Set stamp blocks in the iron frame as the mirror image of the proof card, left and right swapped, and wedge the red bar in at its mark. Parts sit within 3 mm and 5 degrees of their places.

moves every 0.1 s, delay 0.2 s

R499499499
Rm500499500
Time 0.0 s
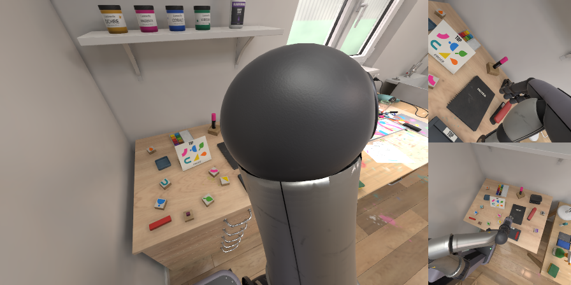C542 R542582356500600500463500593081t513490603i518589604m503590605r489590602e514512277 E479543

Ri498500500m500484499r500491501
Ri496500500m500463488r500464495
Ri496500500m501454468r502447472
Rm502466464r502458456
Rm501485474r502482465
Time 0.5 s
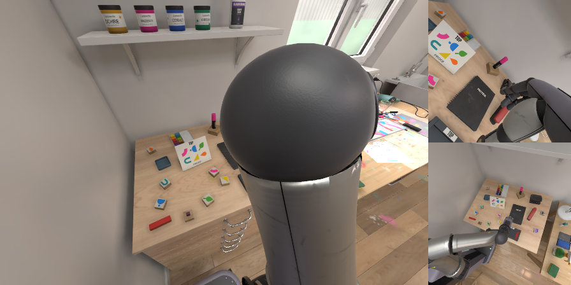C542 R542582356500600500464500593073t513490603i515589604m503560598r489564601e514512277 E479543

Rr501497483
Rm500499494r500499494
Rr500500495
R509499501500503500500
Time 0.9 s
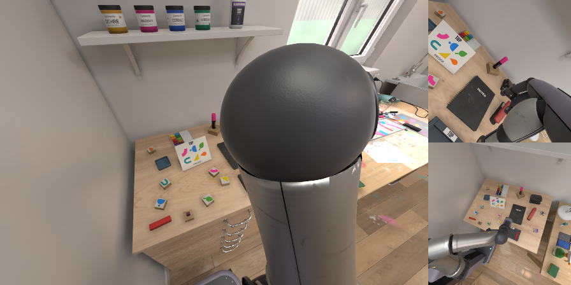C542 R542582356500600500464500593060t513489603i513588604m505536566r492533560e514512277 E479543

R523497503500507500500
R540497506500513500500
R553498507500517500500
R560499508500519500500
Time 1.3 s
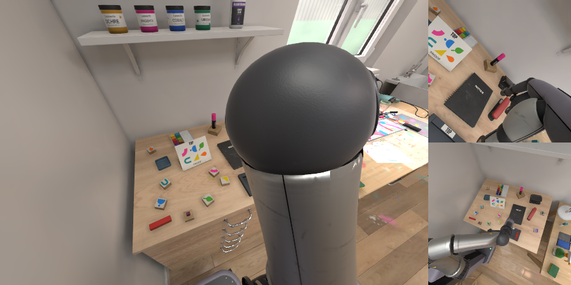C542 R547582356500600500468500595060t513489603i513588604m505536563r491533555e516512278 E479543

R563499508500520499500e526504522
R564499508500520499500
R564499508500520499500
R563500509500520499500
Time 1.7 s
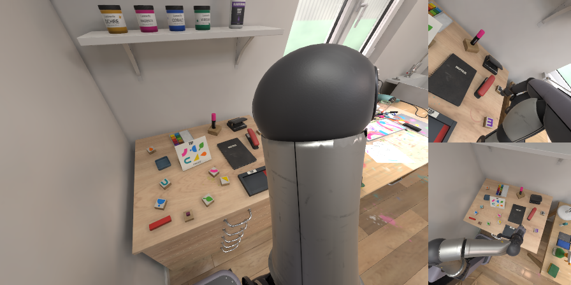C542 R567581360499600500490500600060t513489603i513588604m505536563r491533555e522514285 E479543

R563500509500520499500
R563500509501520499500e530516524
R563501508501521499500e532518523
R563502508501521499500e534521523
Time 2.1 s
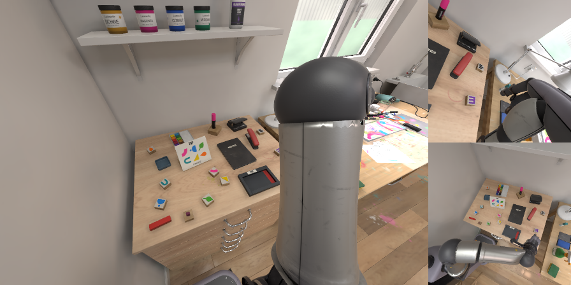C542 R590582363500600499515501599060t513489603i513588604m505536563r491533555e532517294 E479543

R563503508500520500500e535525523
R563506509500520500500e537529523
R562508509500520500500e539533521
R559514508501519499500
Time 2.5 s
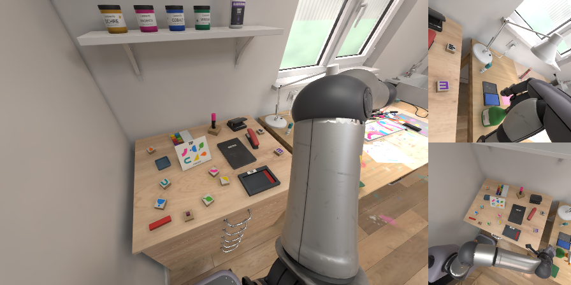C542 R612582366499600499539501592060t513489603i513588604m505536563r491533555e543524302 E479543

R555522507501517499500
R540521505501513499500
R522513502
hold
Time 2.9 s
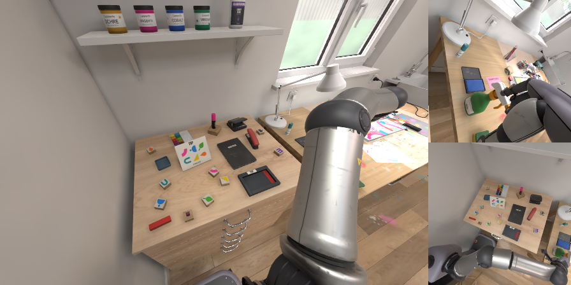C542 R633589369499600500558501581060t513489603i513588604m505536563r491533555e557537309 E479543

hold
hold
hold
hold
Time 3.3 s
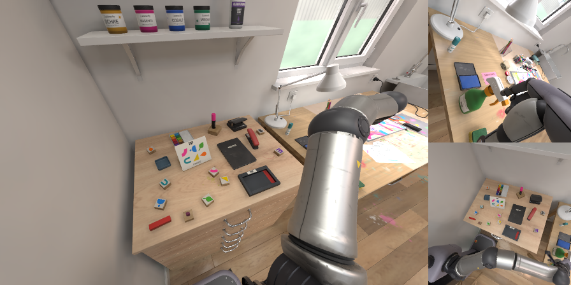C542 R637591370500600500562500579060t513489603i513588604m505536563r491533555e561541311 E479543

hold
hold
R498498499
hold
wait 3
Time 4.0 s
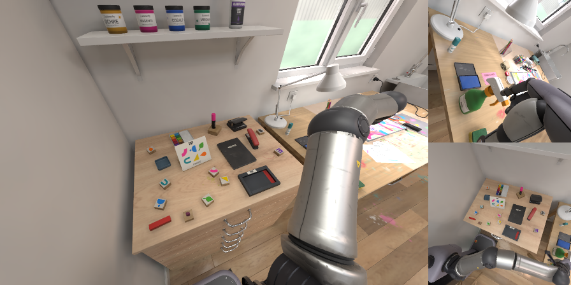C542 R636591370500600500561500579060t513489603i513588604m505536563r491533555e561541311 E479543

B499499504
B498497512
B497495520
B496494527
B495492535
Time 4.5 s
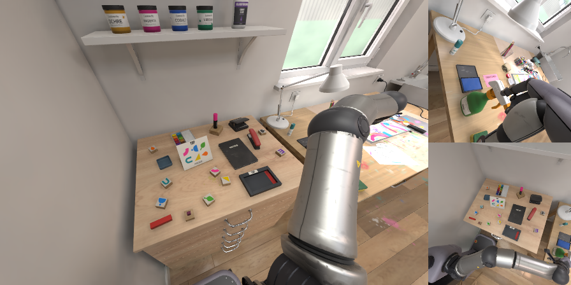C542 R636590370500600500561500579060t513489603i513588604m505536563r491533555e561541310 E479543

B494490542
B493488549
B492487555
B492485561
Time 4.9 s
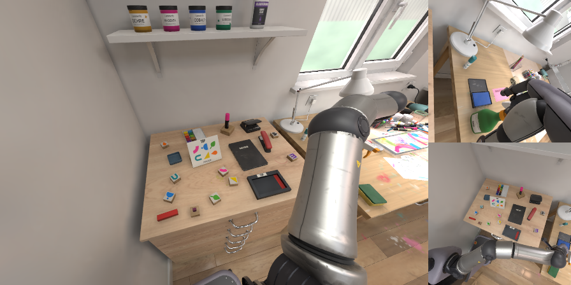C542 R636591370500600500561500579060t513489603i513588604m505536563r491533555e562541310 E479543

B491484566
B490483570
B490482574
B490481578
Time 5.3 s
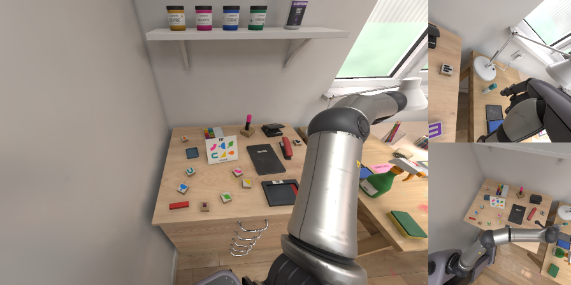C542 R636591370500600500561500579060t513489603i513588604m505536563r491533555e562541309 E479543

B489481581
B489480583
B489479584
B489479584
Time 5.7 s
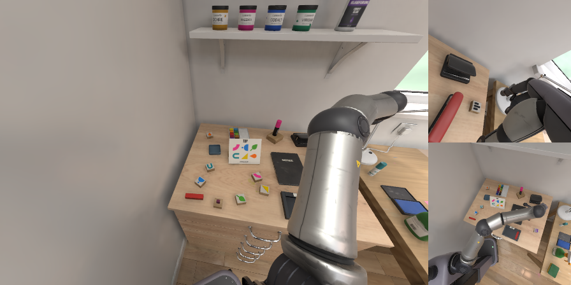C542 R636591370500600500561500579060t513489603i513588604m505536563r491533555e562541309 E479543

B489480583
B489480582
B489481581
B489481579
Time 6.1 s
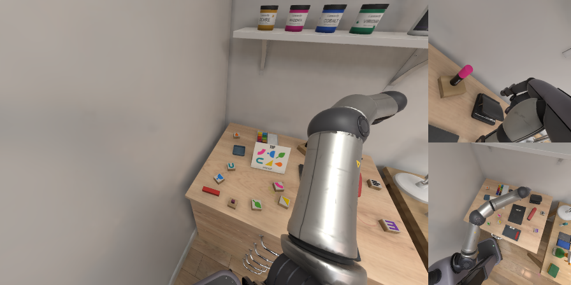C542 R636591370500600500561500579060t513489603i513588604m505536563r491533555e562541309 E479543

B490482575
B490483571
B491484566
B492485561
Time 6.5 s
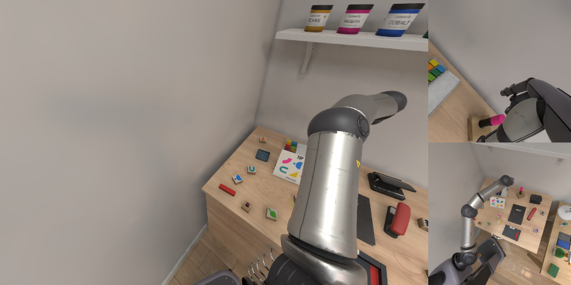C542 R636591370500600500561500579060t513489603i513588604m505536563r491533555e562541309 E479543

B492487556
B493489550
B494490543
B495491535
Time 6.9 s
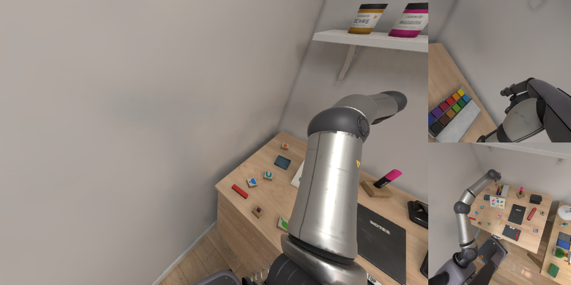C542 R636591370500600500561500579060t513489603i513588604m505536563r491533555e561541310 E479543

B496493528
B497495521
B498497513
B499499506
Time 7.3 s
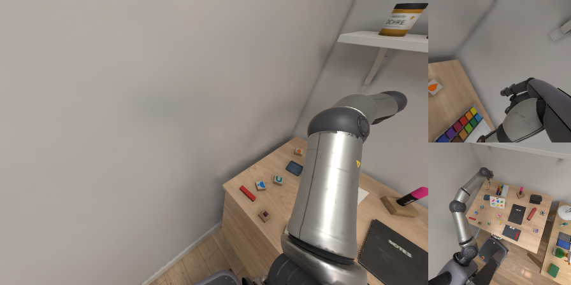C542 R636591370500600500561500579060t513489603i513588604m505536563r491533555e561541310 E479543

B500497511
B501492527
B502486545
B503482556
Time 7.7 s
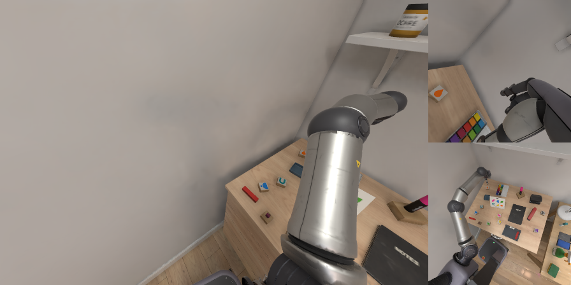C542 R636590370500600500561500579060t513489603i513588604m505536563r491533555e561541310 E479543

B503482557
B503484550
B502489536
B501495517
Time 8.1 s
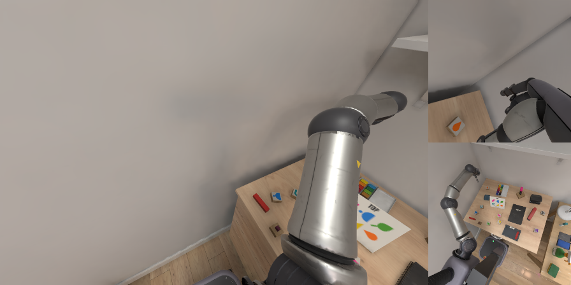C542 R636591370500600500561500579060t513489603i513588604m505536563r491533555e561541309 E479543

hold
hold
hold
hold
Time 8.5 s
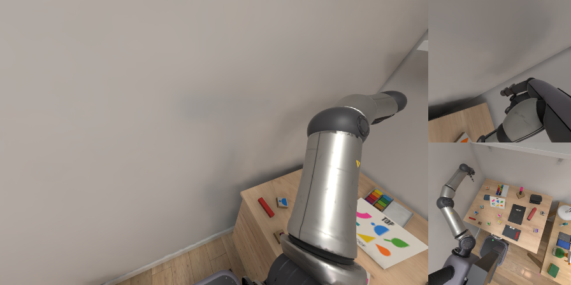C542 R636590370500600500561500579060t513489603i513588604m505536563r491533555e560541311 E479543

R500500500
hold
hold
E499500
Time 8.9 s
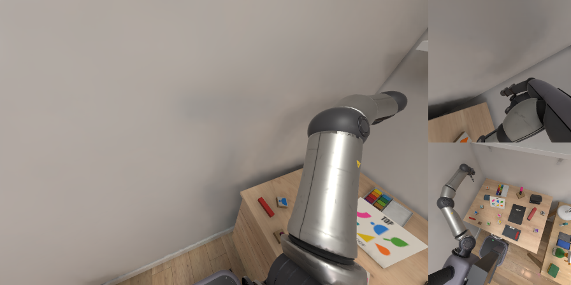C542 R636591370500600500561500579060t513489603i513588604m505536563r491533555e561541311 E479543

E486502
E460506
E426511
E394515
E370518
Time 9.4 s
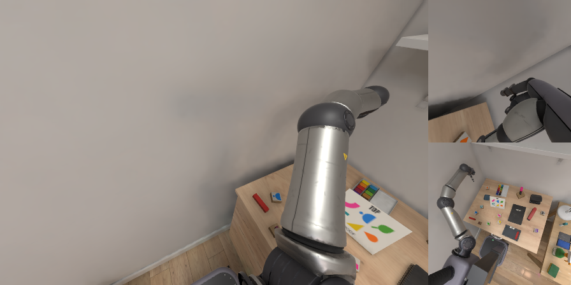C543 R624590382500600500554500584060t513489603i513588604m505536563r491533555e554541316 E474543

E358520
E359520
E373519
E399515
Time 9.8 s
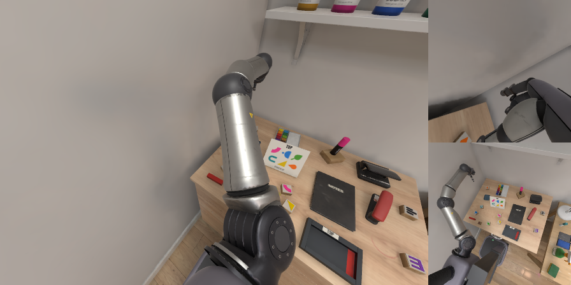C547 R530589424500600500503500600060t513489603i513588604m505536563r491533555e504540332 E442548

E434510
hold
hold
hold
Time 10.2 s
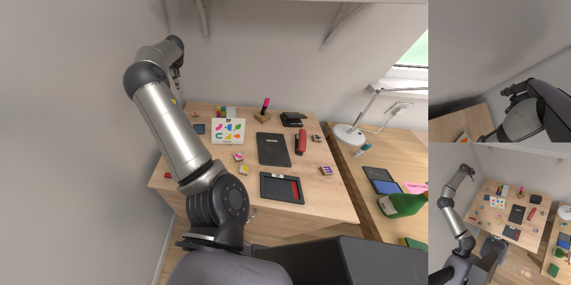C551 R451588420500600500462500592060t513489603i513588604m505536563r491533555e465539325 E418551

hold
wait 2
R513498510500504500500
R526499521500508500500
R535512529500511500500
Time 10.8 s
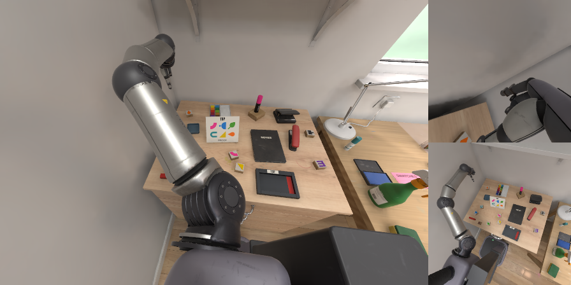C551 R446588419500600500459500591060t513489603i513588604m505536563r491533555e463539324 E417552

R536529529500512500500t500504501i499496501
R528547522500510500500t500512501i499488501
R519558515500507500500t500513501i500488501
R512565508t500504501i500499500m500500499
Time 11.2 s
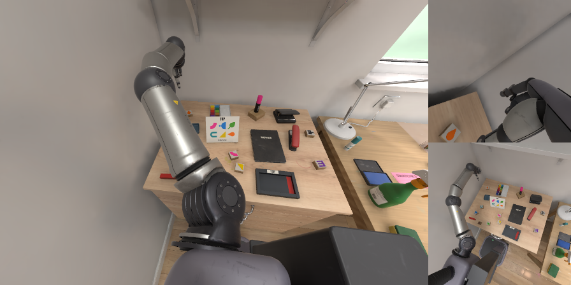C551 R457594428500600500471500596056t513492604i513584605m505536563r491533555e468545331 E417552

R508567505501502500500t500509500i500494500m500500498r500501498e505531511
R506567503501502500500t500500499i500502500m500500499r500501500e507532512
R504563502t500506500i500495500r500500499
R503554500t500500499i500501499m500500501r500500501
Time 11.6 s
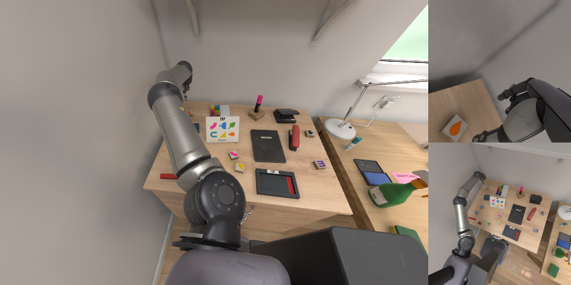C551 R461617432500600500476500597039t513504605i513575606m505536562r491534554e470556336 E417552

R502542499
R501525499t500502500i500501500r500500501
Rt500499500
Ri500499500
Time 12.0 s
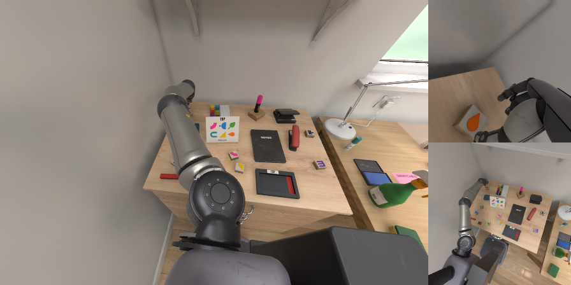C551 R462636433500600500477500597038t513505604i513575605m505536562r491534555e472567339 E417552

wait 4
R500499498
hold
hold
R500498498
hold
hold
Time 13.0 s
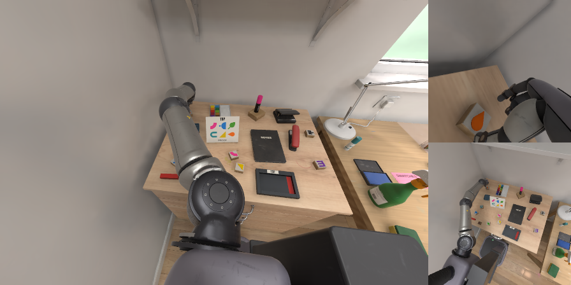C551 R462637433500600500477500597038t513504604i513574606m505536563r491534555e472569340 E417552

hold
R500506496500498500500t500502500i500499500
R500512493500495500500t500507500i500494500m500500499r500500499
R500517493t500505500i500496500m501500500r500499500
R500516496t500505500i500496500
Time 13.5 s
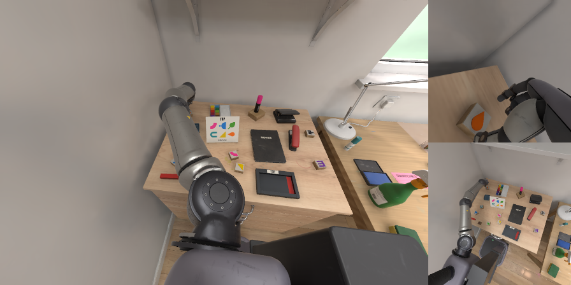C551 R462638432500600500476500597038t513505604i513574606m505536563r491534555e472569340 E417552

R500513498t500504500i500496500r500500501
R500508499t500504500i500496500
R501504498t500504500i500495500
R501501498t500504500i500495500
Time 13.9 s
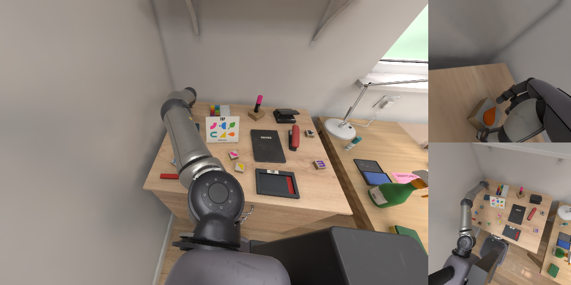C551 R462644431500600500473500596029t513511604i513568606m506536562r492533555e473571340 E417552

Rt500504500i500494500m499500500
Rt500502500i500496499
Rt500509499i501490498m500500498r500500498
R500497499t501516497i502485496m500500497
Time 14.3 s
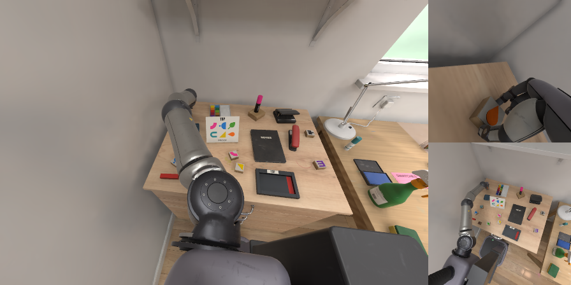C551 R462645431500600500473500596023t513514604i513564606m505536562r491534556e473572340 E417552

R500486499t501518496i502484496r500500497
R500473499t501518496i502483496m500500497
R500462498r500500498
R500458498m500500497r500500498
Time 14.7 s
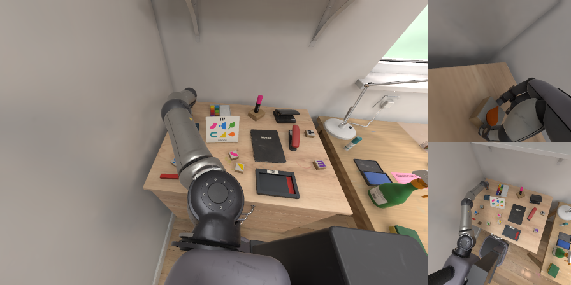C551 R462643431500600500473500596022t513515604i513562605m505536560r491534553e473571340 E417552

R500468498r500500498
hold
Rm500500498r500500498
hold
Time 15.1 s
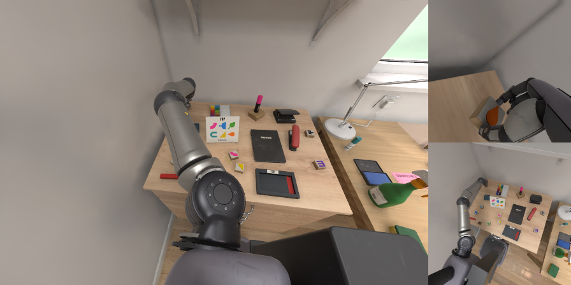C551 R462631431500600500472500596022t513515604i513562605m505536556r492534551e471563339 E417552

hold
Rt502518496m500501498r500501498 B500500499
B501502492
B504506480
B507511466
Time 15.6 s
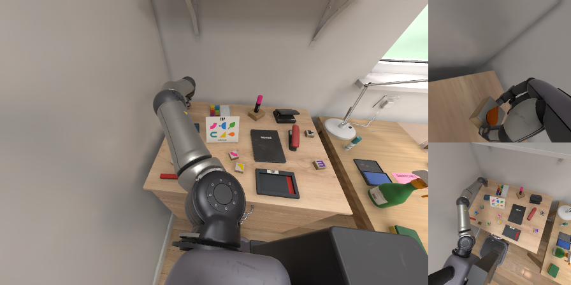C551 R462630431500600500473500596022t513515604i513562605m505537554r492534549e471562338 E417552

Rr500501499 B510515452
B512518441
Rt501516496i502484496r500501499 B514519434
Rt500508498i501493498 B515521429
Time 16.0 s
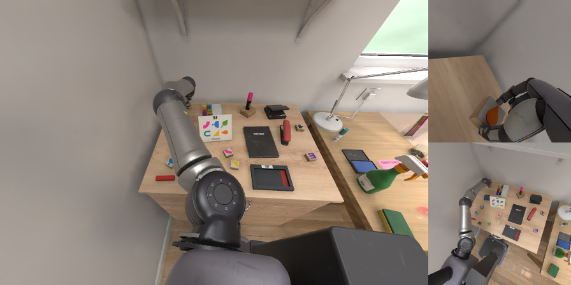C551 R462630431500600500473500596018t513518604i513560605m505537553r491535547e470562338 E417552

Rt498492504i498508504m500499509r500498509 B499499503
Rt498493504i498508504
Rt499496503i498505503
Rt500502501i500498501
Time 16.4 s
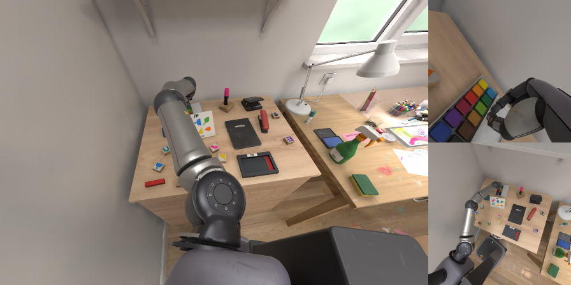C551 R463630432500600500473500596000t514532602i515546602m505537555r492535549e472563340 E417552

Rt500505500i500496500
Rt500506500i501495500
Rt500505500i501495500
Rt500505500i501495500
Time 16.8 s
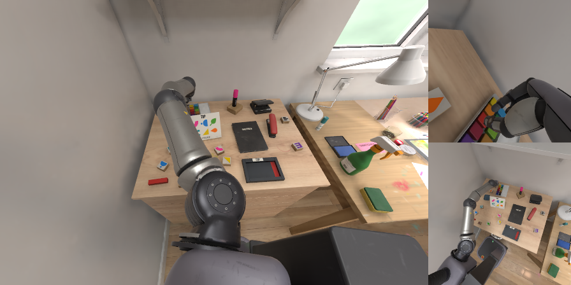C551 R462630431500600500473500596001t513529605i513550605m505536562r491534556e470562338 E417552

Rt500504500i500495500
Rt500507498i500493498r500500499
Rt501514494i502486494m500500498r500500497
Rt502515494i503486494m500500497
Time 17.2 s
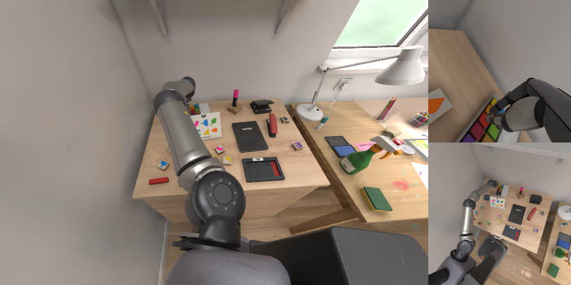C551 R462630431500600500473500596000t513534605i514545606m505536562r491534556e471563338 E417552

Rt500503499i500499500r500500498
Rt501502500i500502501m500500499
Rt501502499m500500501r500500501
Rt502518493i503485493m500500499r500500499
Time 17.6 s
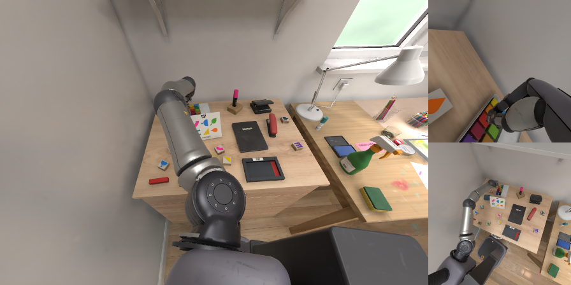C551 R462630431500600500473500596000t512534605i514541605m505536559r492534553e471562338 E417552

Rt501512496i502490496m500500497r500500498
Rt501505498i501496498
R492498493500503500500t501499500i500502501m500500499
R481497485500506500500t501484501i498517502m500500503r500500502
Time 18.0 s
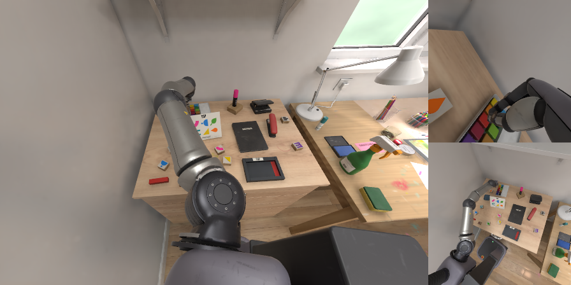C551 R462630431500600500473500596000t511536604i515542605m505536557r492534551e471562338 E417552

R470501477500509500500t501471501i499529501m500500505r500500504
R464508473500511500500t501471499i499525499m500500505r500500504
R470516478500510500500i499519498
R480522485500507500500t500492499
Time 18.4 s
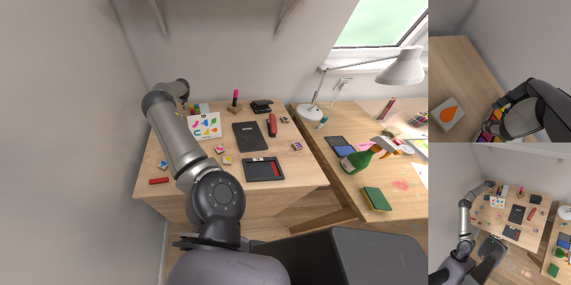C551 R455630426500600500480500598021t512516606i513562608m505536561r492534554e465561335 E417552

R491519492
Ri500501499
hold
Rt500501500i500499499
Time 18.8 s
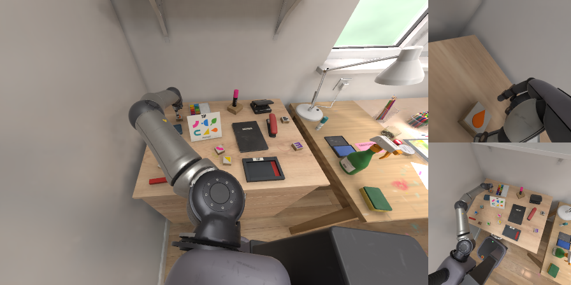C551 R449637421500600500488500599040t512503604i512575606m505536563r492534555e457565329 E417552

hold
Ri500498500
R501503500t500503500i500496500
R500510500t501500500i500498500
R500515499t500504500i500497500
R500516499t500502500i500497500
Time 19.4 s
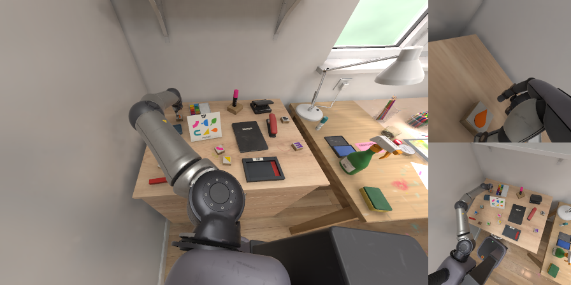C551 R448638421500600500488500599037t512505604i513572605m505536563r492534555e456565329 E417552

R500513499t500507500i500492500m500500499r500500499
R501510499t500504500i500495500m500501500r500500501
R501506499t500504500i500495500m500501500r500500501
Rt500504500i500495500m500500501
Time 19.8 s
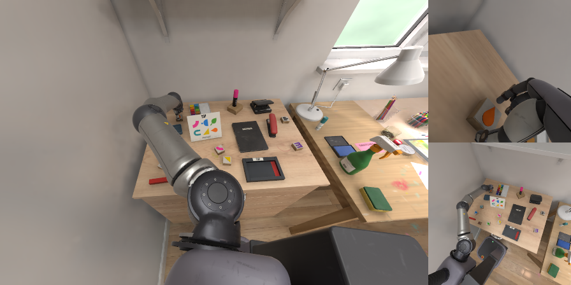C551 R448643421500600500488500599031t513508604i513568605m505536562r492534555e457569330 E417552

Rt500504500
Rt500501500i500501500
Rt500506499i500494499m500500499r500500499
Rt501512498i502487497m500500497r500500497
R500490499t501517497i502482496
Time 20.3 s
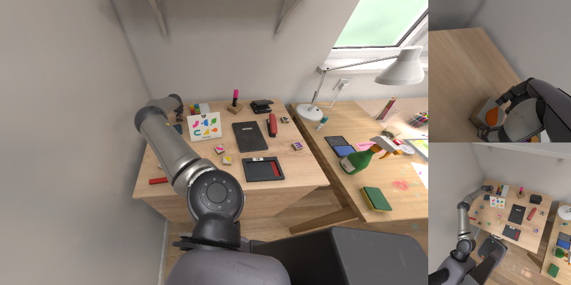C551 R448645421500600500488500599025t513512605i513563605m505537563r491534556e457570330 E417552

R500477499i502484496m500500497r500500497
R500464498t501518497i502483496m500500497e497477495
R500457498r500500498e498473495
R500465498m500500497r500500498
